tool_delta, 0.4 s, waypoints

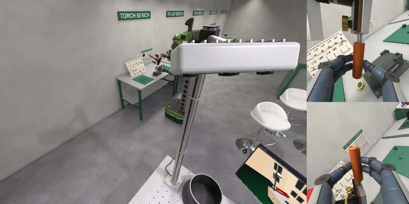R 171 707 2449, -45 19 87, 79 55 28, 17, tips 0 -20 144, 12 13 145, -12 14 145. L 71 921 2337, -50 16 85, 76 56 34, 17, tips 0 17 144, 12 -17 146, -12 -16 146. Base. Camera 1866, 1 59 81, 100 -1 0

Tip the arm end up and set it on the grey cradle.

R470546529502490526485t500531484i500479490m500478490 L476487506503492526485t500472486i500523489m500524488 B499500500
